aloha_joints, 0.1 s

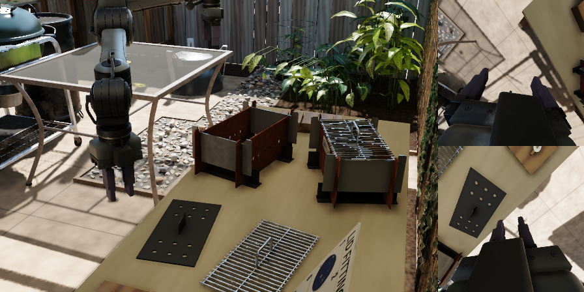R joints -3 20 101 63 3 -83 -26, -47 -740 152, 0 0 -100, -97 -23 0, 30. L joints 7 -2 -18 99 0 -107 18, 450 111 276, 0 0 -100, 0 -100 0, 94. Torso joints 678. Base. Camera -159 -1671 661, 31 86 -40, 94 -34 0
[0.130, -0.041, -0.319, 1.732, 0.005, -1.868, 0.317, 1.00, -0.053, 0.346, 1.760, 1.108, 0.048, -1.454, -0.462, 0.32, 0.678, 0.000, 0.000, 0.000]

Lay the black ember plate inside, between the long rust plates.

[0.130, -0.041, -0.318, 1.732, 0.005, -1.868, 0.316, 1.00, -0.017, 0.325, 1.702, 1.103, 0.140, -1.422, -0.352, 0.32, 0.678, 0.000, 0.000, 0.000]
